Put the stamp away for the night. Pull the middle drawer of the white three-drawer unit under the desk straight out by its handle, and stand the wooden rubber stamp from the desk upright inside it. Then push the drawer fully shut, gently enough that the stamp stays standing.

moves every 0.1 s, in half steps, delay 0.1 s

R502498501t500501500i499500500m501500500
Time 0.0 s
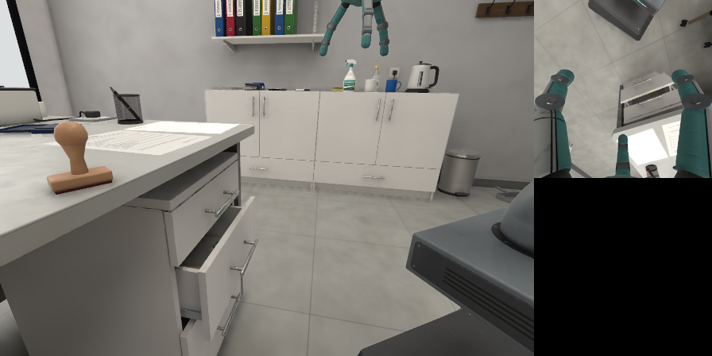C519 R554478414500600500408500461142t500418647i571541647m429541647e612424361

R497508501498500499500t500512500i490494500m510494500
R491522499496498495500
R483544496497496493500t500510499i491495499m509495499
R477564495499494490500t500507499i491495499m509495499
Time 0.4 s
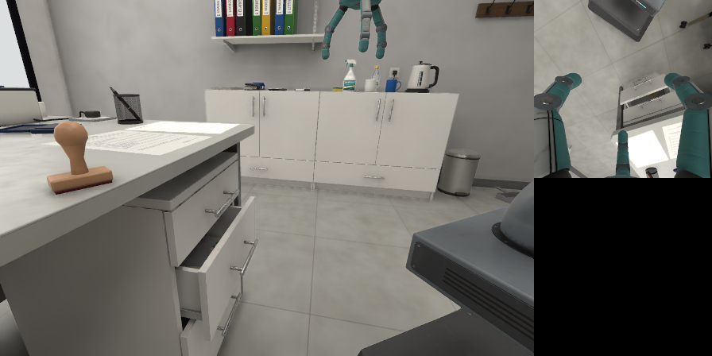C519 R553481414502600499408501461125t500429647i561535647m439535647e611424362

R470586490507494493500t500506500i490495500m510495500
R464602489517494496500t500505500i490494500m510494500
R459614486524496504500t500506500i489494500m511494500
R457620486527498510500t500507500i490494500m510494500
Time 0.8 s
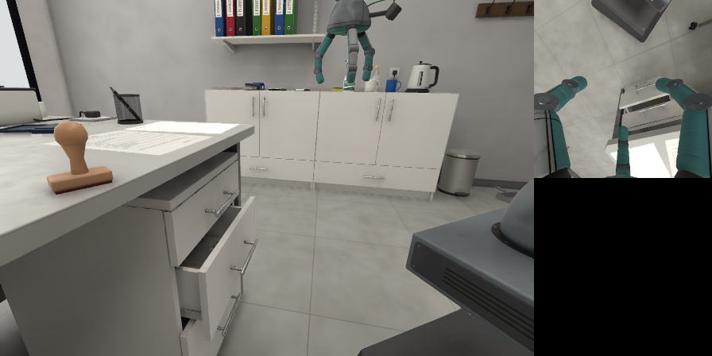C519 R548496412506600505410507458102t500437647i550529647m450529647e607425363

R458622487525500516500t500508500i490494500m510494500
R458622487520504520500t500509500i490494500m510494500
R459622490515506524500t500509500i490494500m510494500
R458622492513510528500t500509500i490494500m510494500
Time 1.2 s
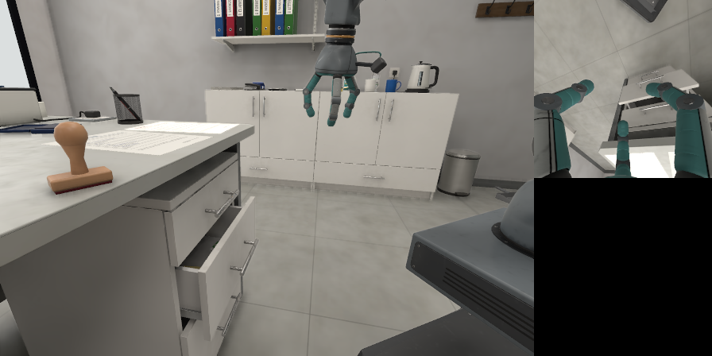C519 R540518411498598518409506459077t500447646i538522647m462522647e604425361

R457622493508514532500t500511500i491495500m509495500
R458622494503518533500t500512500i496497500m504497500
R457622496498520537500t500512500i497498500m503498500
R458622499493522536500t500503500i495497499m505497499
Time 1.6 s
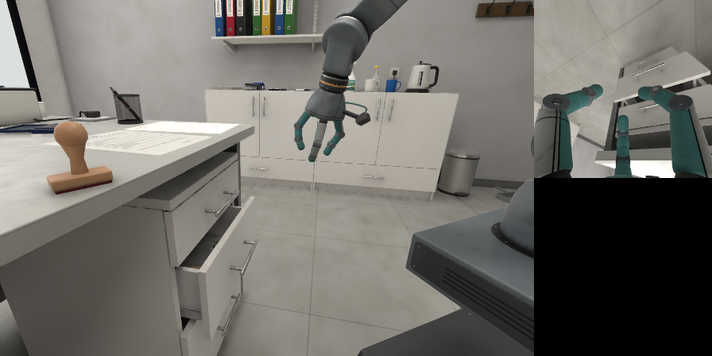C519 R532540410483596524406491467054t500461647i529516647m471516647e596428364

R460620500490522537500t500512496i482490493m518490493
R460616503488524537500t500505499i494497498m506497498
R460610503485526538500t500515496i486492494m514492494
R462606504482526536500t500498502i510506504m490506504
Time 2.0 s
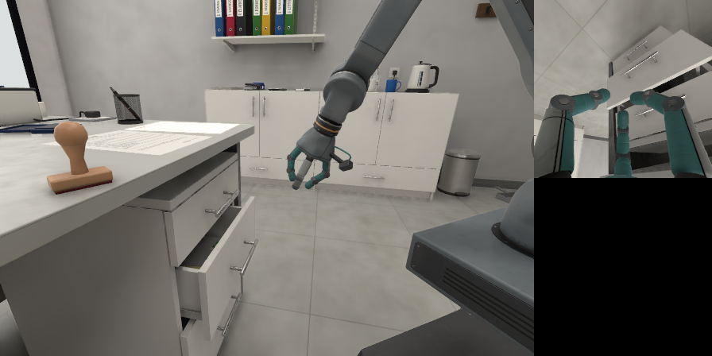C519 R524560409466591522407469481030t500471645i518510643m482510643e584436373

R465602503480524535500
R466598504480524535500
R467596507480524535500
R466596509480522535500
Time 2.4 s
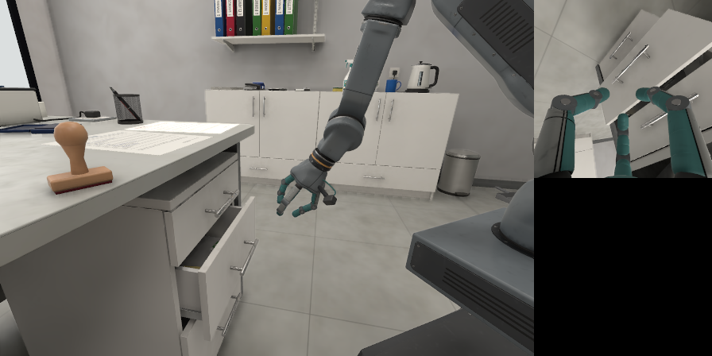C519 R517578409451585518414450500045t500469646i526515647m474515647e570448383

R466592509480518530500
R467588510485514523500
R473572509490508515500
R478556507495504508500
